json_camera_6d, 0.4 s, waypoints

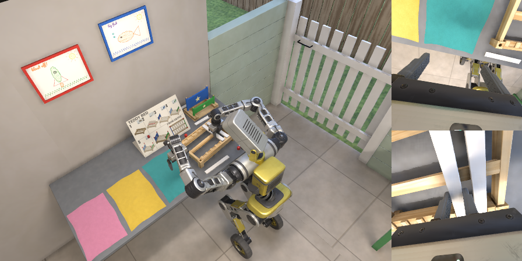R 151 30 1998, 7 66 75, 72 -55 42, 25. L -97 194 1655, 7 66 75, 78 -51 37, 110. Base. Camera 1606, -7 -66 -75
{"right": {"position": [0.151, 0.030, 1.998], "rotation": [-0.691, -0.505, 0.518, 0.719, -0.554, 0.420], "gripper": 0.025}, "left": {"position": [-0.097, 0.194, 1.655], "rotation": [-0.621, -0.556, 0.553, 0.781, -0.505, 0.368], "gripper": 0.110}, "base": [0.000, 0.000, 0.000]}

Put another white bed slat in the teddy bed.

{"right": {"position": [0.151, 0.032, 2.000], "rotation": [-0.690, -0.505, 0.519, 0.720, -0.553, 0.419], "gripper": 0.019}, "left": {"position": [-0.097, 0.194, 1.655], "rotation": [-0.621, -0.556, 0.553, 0.781, -0.505, 0.368], "gripper": 0.110}, "base": [0.000, 0.000, 0.000]}
